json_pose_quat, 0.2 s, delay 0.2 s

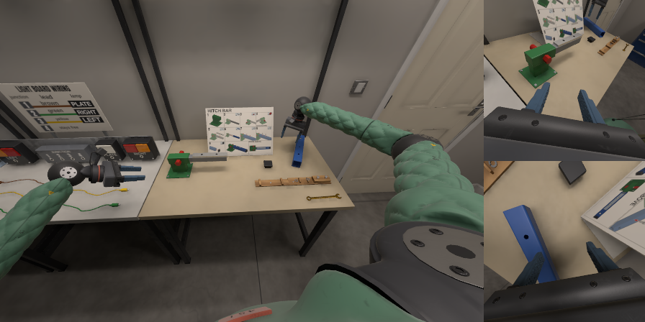R 802 -633 120, 1 17 -98, 74 66 12, 82. L 751 181 181, 23 -82 -53, -96 -27 0, 55. Camera 139 -35 677, 69 -29 -66, -39 -92 0
{"right": {"position": [0.802, -0.633, 0.120], "rotation": [0.031, -0.402, -0.911, -0.082], "gripper": 0.082}, "left": {"position": [0.751, 0.181, 0.181], "rotation": [0.294, 0.695, -0.530, 0.388], "gripper": 0.055}}

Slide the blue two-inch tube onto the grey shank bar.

{"right": {"position": [0.788, -0.717, 0.087], "rotation": [0.123, -0.359, -0.924, -0.046]}, "left": {"position": [0.751, 0.180, 0.181], "rotation": [0.295, 0.694, -0.530, 0.388]}}
